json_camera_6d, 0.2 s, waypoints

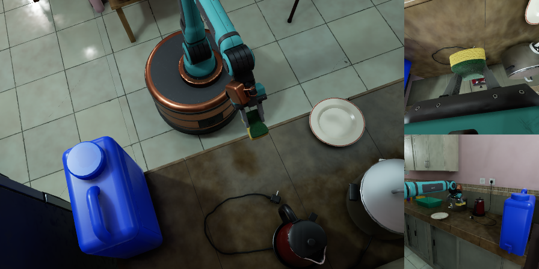R 179 -47 1193, 29 82 49, 93 -36 4, 45. Camera 2208, -10 -37 -92
{"arm": {"position": [0.179, -0.047, 1.193], "rotation": [-0.209, -0.447, 0.870, 0.934, -0.355, 0.042], "gripper": 0.045}}

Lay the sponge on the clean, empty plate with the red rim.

{"arm": {"position": [0.248, -0.053, 1.226], "rotation": [-0.242, -0.435, 0.867, 0.918, -0.392, 0.059], "gripper": 0.044}}
